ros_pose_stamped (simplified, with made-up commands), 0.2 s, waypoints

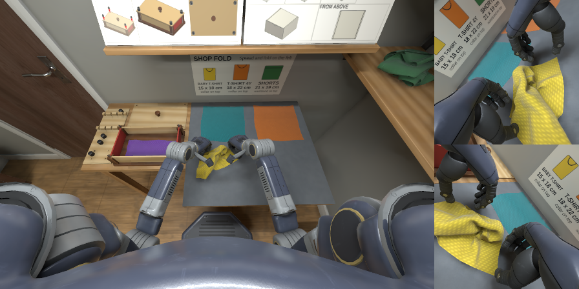R 444 -85 49, 0 0 -100, 89 45 0, 40, tips 14 19 124, 21 74 125, 4 74 125, -12 75 122, -28 77 109. L 439 61 44, 2 -1 -100, -88 47 -2, 40, tips 15 -19 124, 21 -74 125, 4 -74 125, -13 -75 122, -27 -77 109. Base. Head 0 60. Camera 99 0 724, 50 0 -87, 0 -100 0
right_pose: {position: {x: 0.4439, y: -0.0845, z: 0.0489}, orientation: {x: -0.525, y: -0.851, z: 0.001, w: 0.002}}
right_gripper: {position: 0.0400}
right_thumb: {thumb_x: 0.0145, thumb_y: 0.0190, thumb_z: 0.1241}
right_index: {index_x: 0.0211, index_y: 0.0738, index_z: 0.1251}
right_middle: {middle_x: 0.0041, middle_y: 0.0742, middle_z: 0.1251}
right_ring: {ring_x: -0.0122, ring_y: 0.0747, ring_z: 0.1217}
right_little: {little_x: -0.0276, little_y: 0.0768, little_z: 0.1093}
left_pose: {position: {x: 0.4389, y: 0.0610, z: 0.0437}, orientation: {x: -0.517, y: 0.856, z: -0.009, w: 0.007}}
left_gripper: {position: 0.0400}
left_thumb: {thumb_x: 0.0153, thumb_y: -0.0193, thumb_z: 0.1241}
left_index: {index_x: 0.0213, index_y: -0.0741, index_z: 0.1250}
left_middle: {middle_x: 0.0040, middle_y: -0.0745, middle_z: 0.1254}
left_ring: {ring_x: -0.0126, ring_y: -0.0749, ring_z: 0.1217}
left_little: {little_x: -0.0273, little_y: -0.0765, little_z: 0.1094}
base: {forward: 0.0000, left: 0.0000, turn_left: 0.000}
head: {pan: 0.001, tilt: 1.048}

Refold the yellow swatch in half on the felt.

right_pose: {position: {x: 0.4438, y: -0.0766, z: 0.0343}, orientation: {x: -0.517, y: -0.856, z: 0.001, w: 0.002}}
right_gripper: {position: 0.0405}
right_thumb: {thumb_x: 0.0146, thumb_y: 0.0190, thumb_z: 0.1241}
right_index: {index_x: 0.0210, index_y: 0.0738, index_z: 0.1251}
right_middle: {middle_x: 0.0039, middle_y: 0.0749, middle_z: 0.1252}
right_ring: {ring_x: -0.0127, ring_y: 0.0753, ring_z: 0.1221}
right_little: {little_x: -0.0272, little_y: 0.0764, little_z: 0.1091}
left_pose: {position: {x: 0.4399, y: 0.0609, z: 0.0311}, orientation: {x: -0.513, y: 0.858, z: -0.012, w: 0.008}}
left_gripper: {position: 0.0398}
left_thumb: {thumb_x: 0.0152, thumb_y: -0.0195, thumb_z: 0.1241}
left_middle: {middle_x: 0.0043, middle_y: -0.0745, middle_z: 0.1250}
left_ring: {ring_x: -0.0122, ring_y: -0.0753, ring_z: 0.1220}
left_little: {little_x: -0.0276, little_y: -0.0759, little_z: 0.1094}
base: {forward: 0.0000, left: 0.0001, turn_left: 0.000}
